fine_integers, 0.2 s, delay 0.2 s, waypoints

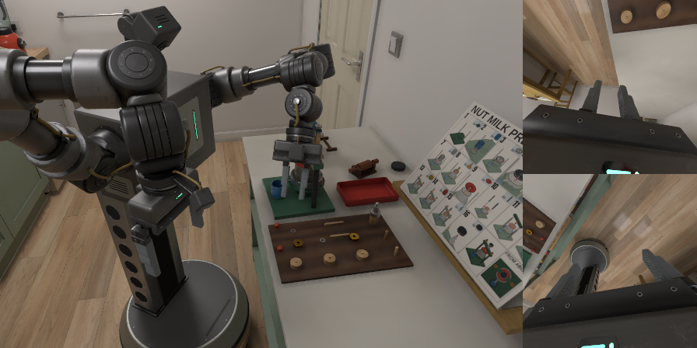R 425 -385 344, 0 0 -100, 0 -100 0, 110. L 513 -75 259, 11 -55 -83, 98 21 0, 30. Base. Camera 743 -699 768, -37 74 -56, 90 44 -2
42498,-38493,34400,31403,-11,-18,11000,51307,-7516,25887,16534,20467,-5163,3048,0,0,0

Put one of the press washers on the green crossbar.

42299,-38676,34392,31413,-12,4,11000,51299,-7654,25910,16529,20427,-5114,3048,-5,0,773
